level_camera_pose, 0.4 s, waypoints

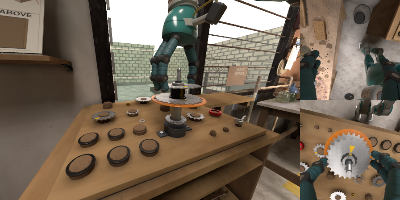R 67 29 254, 0 100 -4, -81 -3 -59, 93, tips 0 -58 146, 12 53 146, -12 53 147. L -419 -182 -101, 0 100 0, 87 0 50, 126, tips 0 75 145, 12 -74 147, -12 -74 147. Base. Head -30 16. Camera 179, 0 27 96, 100 0 0
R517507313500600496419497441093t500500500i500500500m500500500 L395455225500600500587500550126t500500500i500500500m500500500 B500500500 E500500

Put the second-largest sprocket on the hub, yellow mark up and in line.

R517508313498600498419497441079t500506501i500495501m500495500
